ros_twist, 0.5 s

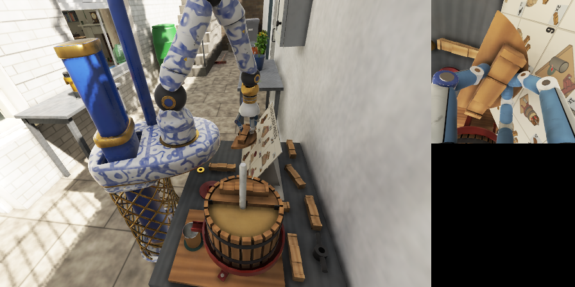R 373 61 209, 0 1 -100, 84 -54 -1, 20, tips 0 -28 146, 6 11 141, -7 11 142. Base. Camera 117 -675 701, 10 80 -58, 98 -18 -8

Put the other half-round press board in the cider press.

twist: {linear: {x: 0.007, y: -0.211, z: 0.174}, angular: {x: 0.02, y: 0.02, z: -0.51}}
gripper: {position: 0.005}
thumb: {thumb_x: 0.000, thumb_y: 0.001, thumb_z: -0.002}
index: {index_x: 0.006, index_y: -0.002, index_z: 0.001}
middle: {middle_x: -0.005, middle_y: -0.002, middle_z: 0.000}
cmd_vel: {linear: {x: 0.000, y: 0.000}, angular: {z: 0.000}}
